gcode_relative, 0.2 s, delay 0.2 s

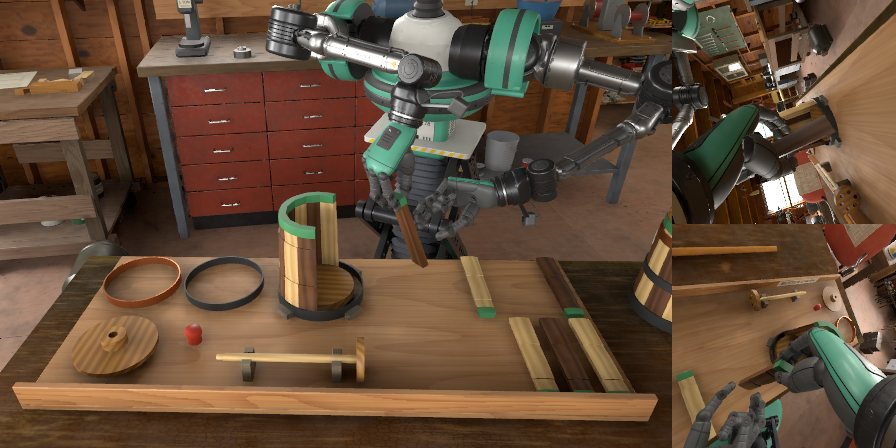R 480 109 1006, -27 14 -95, 84 -46 -31, 9, tips 13 37 125, 21 61 127, 3 62 128, -10 40 66, -21 39 60. L 424 157 925, 79 -44 -44, 47 88 -3, 39, tips 15 -20 124, 24 -74 125, 6 -74 125, -10 -41 61, -22 -40 55. Base. Camera 1251 368 1440, -76 -38 -52, -45 90 -1

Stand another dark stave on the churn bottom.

T1 G91 G1 X-12.0 Y-29.8 Z-5.6 A-5.4 B-4.7 C-1.2 S0.0
T2 G91 G1 X-10.1 Y14.5 Z-14.6 A1.5 B10.6 C7.5 S39.3
T2 M100 (ring) 0.0 0.2 1.1
T2 M100 (little) 0.7 0.3 1.0
